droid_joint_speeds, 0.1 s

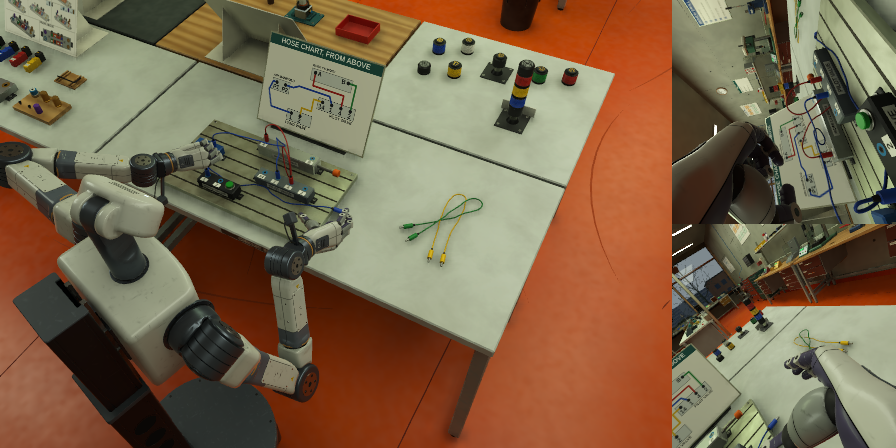R joints 22 9 -21 140 0 -89 95, 520 -82 235, 58 72 -38, 76 -65 -6, 96, tips 15 -12 123, 21 106 124, 4 106 125, -13 107 122, -28 104 102. L joints 73 100 -90 139 -6 -33 26, 486 375 181, 78 46 -42, -57 81 -15, 12, tips 17 -28 106, 17 -67 108, 6 -44 75, -10 -40 66, -21 -39 59. Torso joints 629. Base. Camera -107 -803 1400, 42 46 -78, 70 -71 -4

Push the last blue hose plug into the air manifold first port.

[-0.01, 0.01, 0.02, 0.00, 0.02, 0.01, 0.00, 0.00, 0.000, 0.000, 0.000, 0.000, 0.000, 0.000, 0.000, 0.000, 0.000, 0.000, 0.000, 0.000, 0.000, 0.000, 0.000, 0.00, -0.02, 0.00, 0.00, 0.02, -0.02, -0.02, 0.87, 0.000, 0.000, 0.000, 0.000, 0.000, 0.000, 0.000, 0.000, 0.000, 0.000, 0.000, 0.000, 0.000, 0.000, 0.000, 0.000, 0.000, 0.002, -0.06]
